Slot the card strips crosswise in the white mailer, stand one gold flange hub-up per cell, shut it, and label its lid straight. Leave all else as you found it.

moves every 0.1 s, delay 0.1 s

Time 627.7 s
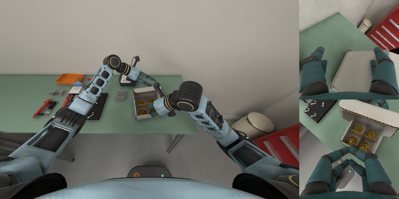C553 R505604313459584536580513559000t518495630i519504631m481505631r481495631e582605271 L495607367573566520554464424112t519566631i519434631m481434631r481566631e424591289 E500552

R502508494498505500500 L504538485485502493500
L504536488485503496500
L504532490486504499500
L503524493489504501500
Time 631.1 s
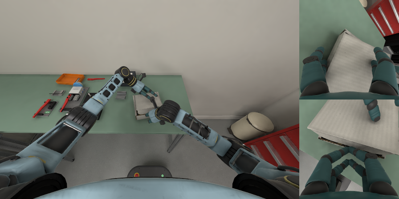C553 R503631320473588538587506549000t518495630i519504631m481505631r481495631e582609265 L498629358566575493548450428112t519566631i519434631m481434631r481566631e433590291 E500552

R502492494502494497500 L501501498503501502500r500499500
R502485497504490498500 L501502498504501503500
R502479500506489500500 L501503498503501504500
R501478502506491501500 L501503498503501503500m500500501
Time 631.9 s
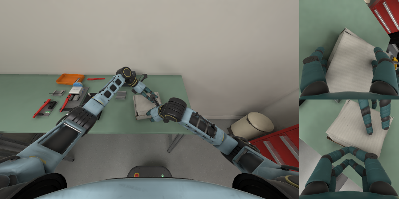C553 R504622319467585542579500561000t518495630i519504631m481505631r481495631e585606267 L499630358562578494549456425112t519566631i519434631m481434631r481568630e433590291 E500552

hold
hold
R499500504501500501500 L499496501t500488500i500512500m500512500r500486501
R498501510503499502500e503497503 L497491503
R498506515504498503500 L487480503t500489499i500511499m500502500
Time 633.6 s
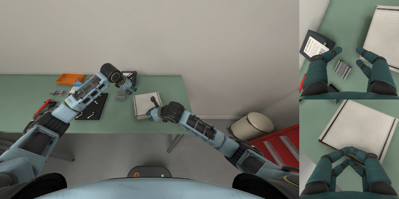C553 R503628325463581545578500563000t518495630i519504631m481504631r481495631e587606266 L468618367520582553543542420030t519522631i519477631m481435631r481525631e406588281 E500552

R515477541475509507500 L477511513536506522500t500489496i500517494m500521504r500482494
R521484555466512509500 L479512513537505521500t500500501i500501500m500510499r500498500e487512477
R523487559462513510500 L482513512538505520500t500503501m500507498
R524488560462513511500 L485514510538504519500m500503497r500507503
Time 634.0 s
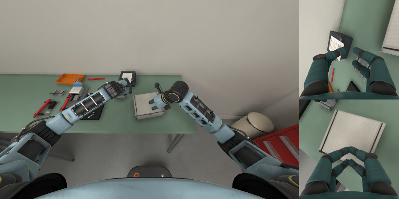C553 R509621339460589523583524551000t518495630i519504631m481504631r481495631e579601279 L460621373505555583523581445016t519517630i519485629m481448633r481515629e401592273 E500552

R523489556463513511500 L488514508537503518500m500508499
R519491545470511509500 L492513505531502514500m500511500
R514494532479508506500 L496510502523501510500m500512500
R508497517489505503500 L498506500513501506500m500512500
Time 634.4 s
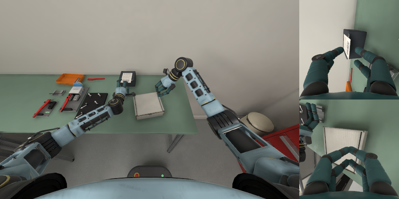C553 R515617357450586491583551523000t518495630i519504631m481504631r481495631e568586293 L455625376501518598503598482025t519521631i519480631m481456631r481521631e405600266 E500552

Lm500511500
Lm500512500
R502500499501501499500 Lm500512500
Lm500512500
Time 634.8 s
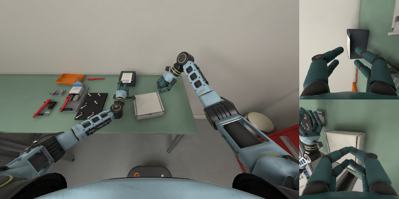C553 R517617360448584486583554517000t518495630i519504631m481504631r481495631e567584295 L455626376501510599499599490025t519521631i519479631m481469631r481521631e405602266 E500552

Rt500522487m500466475r500534475 L500500500t500491497i500512496m500511497r500487496
R501500499t500513492i500476484m500476484r500524484 L500500504t500499500i500501500m500503500r500499500
R502500499500500499500t500497499i500498496m500498496r500503496 L499500509500499499500t500501500i500498500m500502500r500502500e506498509
Rt500485501i500514500m500515500r500486500 L499500517i500494502e510498514
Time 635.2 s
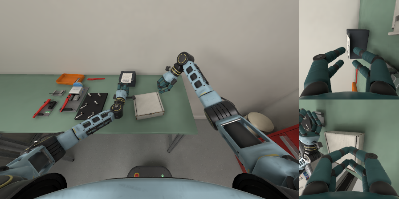C553 R517617360449585487583553517000t518494630i519505630m481505631r481494631e567584295 L455626378501510599499599490019t519519630i519483630m481478631r481517630e406601267 E500552

Rt500485502i500516501m500516501r500484501 L499502523500499499500e514498516
Rm500514501r500486501 L500502524
Ri500508501 L500502521
Rr500497500 L501501515
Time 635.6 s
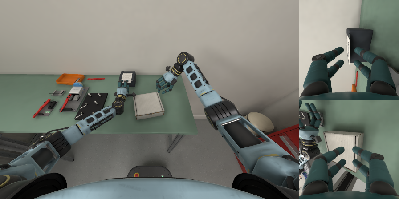C553 R517617360449585487584552517023t518480631i519518631m481519631r481481631e567584295 L455627385500510599500599490025t519520631i519479631m481479631r481521631e411601272 E500552

R500499498 L500500510
hold
L500499501
hold
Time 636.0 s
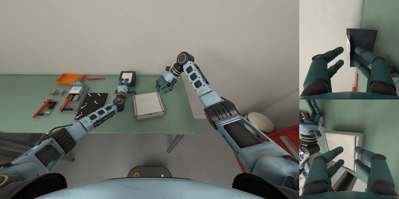C553 R517617360449585487584552517025t518479631i519520631m481521631r481479631e567584295 L455628389500510599500599490025t519520631i519479631m481479631r481521631e413601273 E500552

hold
L500499499500499500500t500496501i500505500m500505500r500496501
hold
Lt500496500i500506500m500505500r500496500
Lt500494500i500506500m500505500r500494500
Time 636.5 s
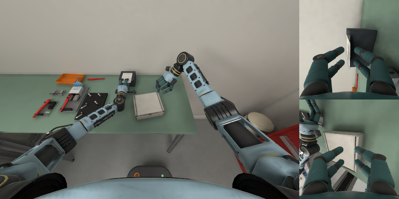C553 R517617360449585487584552517025t518479631i519521631m481521631r481479631e567584295 L455628389499510599500599490018t519517631i519483631m481483631r481518631e413601273 E500552

Lt500494500i500505500m500505500r500494500
Lt500495500i500505500m500505500
Lt500495500i500506500m500505500r500494500
L501499499500501500500t500495500i500505500m500505500r500494500
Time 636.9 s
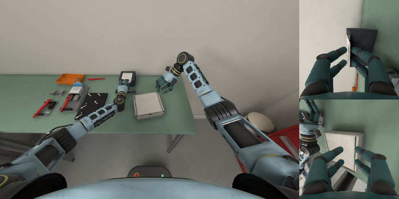C553 R517617360449585487583552517025t518479631i519521631m481521631r481479631e567584295 L455628389499510599500599490006t519511631i519489631m481488631r481512631e413601273 E500552

L501499499500500500500t500495500i500506500m500505500r500494500
L500498499t500495500m500505500r500494500
L500495499t500499499i500502499m500501499r500498499
L500489500500501500500t500495497i500508496m500506497r500493496
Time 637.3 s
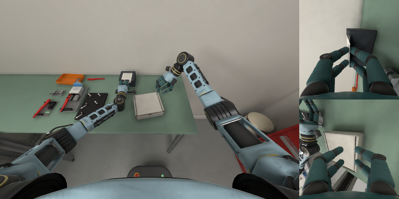C553 R517617360449585487584552517025t518479631i519521631m481521631r481479631e567584295 L455627389499511599501599489000t519507632i519493632m481492631r481507632e413601273 E500552

L500479504t500492495i500514492m500512493r500487493
L501469507t500489495i500517491m500515492r500484491
L504460511t500491496
L510459510499499500500i500515492e499485516
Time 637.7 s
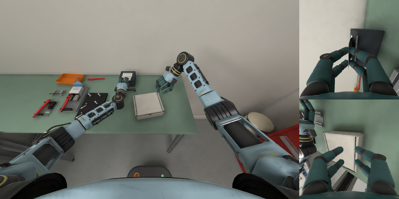C553 R517617360449585487584552517025t518479631i519521631m481521631r481479631e567584295 L455620391500511599501599489000t519506630i519494631m481493630r481506630e411598275 E500552

L522466494498499500500r500486493
L533476474496499500500
L540485458495498500500
L542490452493497499500
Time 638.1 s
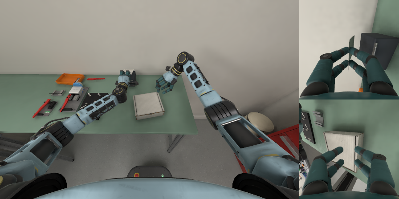C553 R517617360449585487583552517025t518479631i519521631m481521631r481479631e567584295 L465608386499515599501599485000t519506630i519494631m481494630r481505630e411596277 E500552

L542493450491496499500e514509499
L540494450488496499500
L537496450486495499500
L535497449483494499500
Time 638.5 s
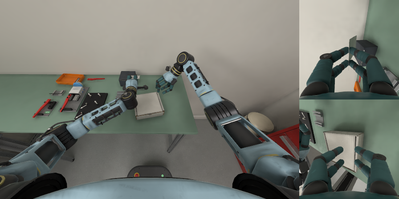C553 R517617360449585487583552517025t518479631i519521631m481521631r481479631e567584295 L477607371495525597503597475000t519506630i519494631m481494630r481505630e416600277 E500552

L534498448482493498500
L534498448481493498500e539509505
L533499449481492498500e542507505
L532499451481493499500e544505504
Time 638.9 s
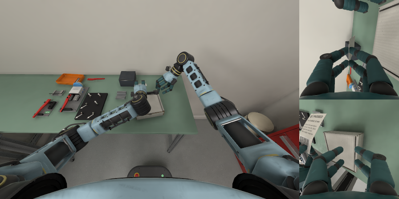C553 R517617360449585487583552517025t518479631i519521631m481521631r481479631e567584295 L489607353489545588507589455000t519506630i519494631m481494630r481505630e428603278 E500552

L526499460484494499500e538504502
L519499470489495499500e529502501
L510499483494497499500
L504500492497498500500
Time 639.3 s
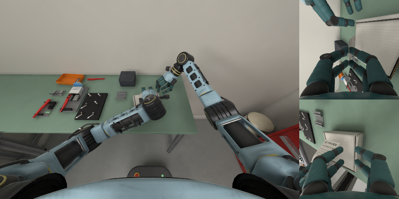C553 R517617360449585487583552517025t518479631i519521631m481521631r481479631e567584295 L497607340485560579512580441000t519506630i519494631m481494630r481505630e438605278 E500552

L500500497
hold
hold
L499502502
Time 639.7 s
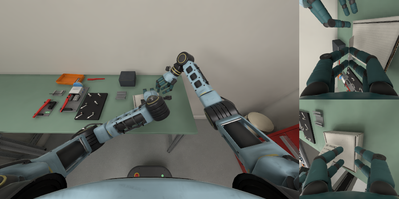C553 R517617360449585487583552517025t518479631i519521631m481521631r481479631e567584295 L498607339484561577512579440000t519506630i519494631m481494630r481505630e439605278 E500552

L498506506500500499500
L498511508
L498516506
L499519500
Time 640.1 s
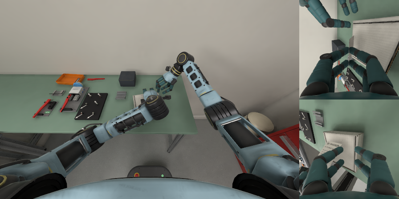C553 R517617360449585487583552517025t518479631i519521631m481521631r481479631e567584295 L497609341484562577513579440000t519506630i519494631m481494630r481505630e439605278 E500552

R499499498501500499500 L501519492
R494500497501500497500 L502518488i500516492m500513494r500487494
R488501495502500493500 L502518486
R478503493503500487500 L501518488
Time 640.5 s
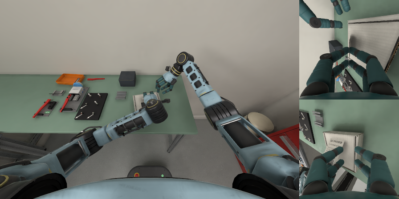C553 R516617360451586488585551517025t518479631i519521631m481521631r481479631e566584295 L498616339484561577513579440000t519506630i519494631m481494630r481505630e437608274 E500552

R469505491504500481500 L501519490
R463507490504500478500 L500518493
R461507489505500477500 L500516495
R464510489505500478500 L500512497
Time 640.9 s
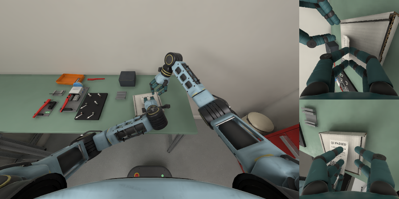C553 R506620358471595491594530519026t518479632i519521631m481521631r481479631e557582297 L498623336484561577513579440000t519506630i519494631m481494630r481505630e437609271 E500552

R469513488504500481500 L500508498
R477516490504500485500
R483517491503500489500
R491517494502500493500
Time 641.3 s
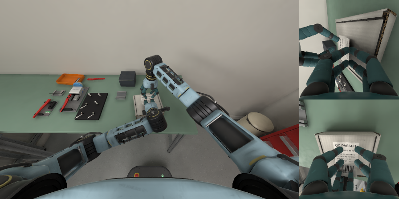C553 R497625354493600496598507520026t518479632i519521631m481521631r481479631e547580296 L498626336484561577513579440000t519506630i519494631m481494630r481505630e437610271 E500552

R496516496
R500509498
R500501498
R501496494i500501500m500500501e507501501
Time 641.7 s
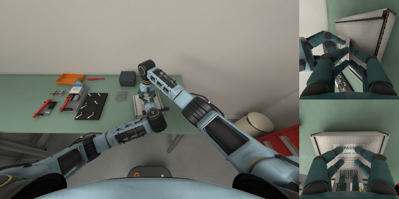C553 R495629354498600497598502520025t518479632i519520631m481521630r481479631e544580296 L498626336484562577513579440000t519506631i519494631m481494630r481505630e436610271 E500552

R502493490
R503496488
R503504489
R502509492
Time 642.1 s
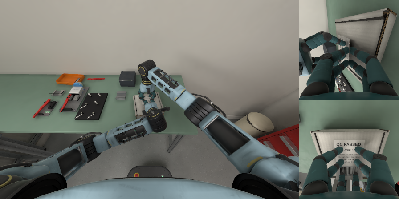C553 R495627351498600498598503520026t518479632i519521631m481521631r481479631e548582296 L498626336484562577513579440000t519506631i519494631m481494630r481505630e436610271 E500552

R501511496
R500509498
R500509498
hold
